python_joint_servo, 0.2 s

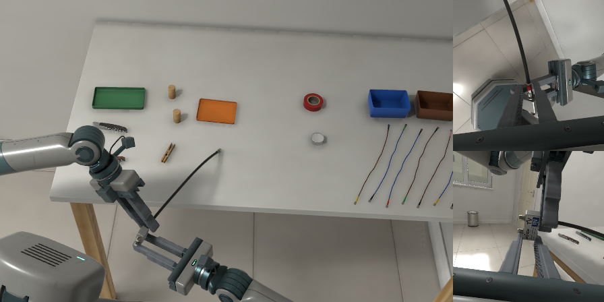R joints 6 56 -45 134 -136 5 -3, 440 -80 100, 50 86 -8, 86 -50 -1, 24. L joints 77 20 -80 107 101 -71 -127, 462 -98 145, -29 -49 -82, -41 -71 57, 23. Torso joints 703. Camera -272 -227 1383, 61 -4 -79, -2 -100 4
right.servo_j([0.099, 0.977, -0.789, 2.339, -2.379, 0.095, -0.046])
right.gripper.move(0.024)
left.servo_j([1.351, 0.355, -1.396, 1.875, 1.757, -1.232, -2.212])
left.gripper.move(0.023)
torso.move(0.703)

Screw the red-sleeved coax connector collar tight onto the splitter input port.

right.servo_j([0.099, 0.978, -0.789, 2.340, -2.380, 0.096, -0.047])
right.gripper.move(0.000)
left.servo_j([1.606, 0.095, -1.590, 1.864, 1.611, -1.509, -1.898])
